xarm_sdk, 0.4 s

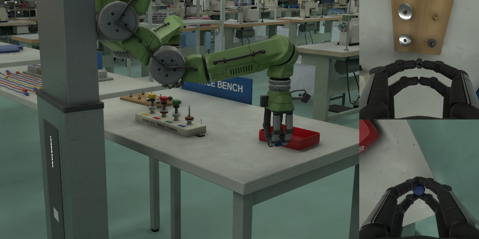R 362 -358 886, 0 0 -100, -30 -95 0, 0, tips 19 -3 146, 18 3 147, -18 3 146, -18 -3 147. L 463 412 897, 0 -1 -100, 95 31 -1, 9, tips 18 12 130, 18 -12 130, -18 -8 128, -18 8 128. Base. Camera -567 -1415 1313, 49 84 -25, 86 -50 0
right.set_servo_cartesian([362.1, -357.7, 886.1, 179.7, -0.1, -17.5])
right.set_gripper_position(0)
right.move_thumb(19.1, -3.4, 146.5)
right.move_index(18.4, 3.2, 146.5)
right.move_middle(-18.4, 2.8, 146.3)
right.move_ring(-18.4, -3.3, 146.8)
left.set_servo_cartesian([462.8, 411.5, 897.2, -179.6, 0.5, 108.2])
left.set_gripper_position(59)
left.move_thumb(18.4, 12.4, 129.9)
left.move_index(18.4, -12.4, 130.1)
left.move_middle(-18.4, -7.6, 128.4)
left.move_ring(-18.4, 7.6, 128.4)
base.move(0.0, 0.0, 0.0)

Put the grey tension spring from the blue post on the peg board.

right.set_servo_cartesian([362.1, -357.5, 886.1, 179.7, -0.1, -17.5])
right.move_thumb(18.1, -1.0, 145.4)
right.move_index(18.4, -0.4, 144.9)
right.move_middle(-18.4, -0.1, 145.1)
right.move_ring(-18.4, -0.3, 145.5)
left.set_servo_cartesian([470.6, 498.2, 877.9, -180.0, -0.1, 113.7])
left.set_gripper_position(0)
left.move_thumb(18.4, 9.8, 128.7)
left.move_index(18.4, -9.2, 128.5)
left.move_middle(-18.4, -7.2, 128.4)
left.move_ring(-18.4, 8.1, 128.3)
base.move(-0.3, 0.0, 0.0)
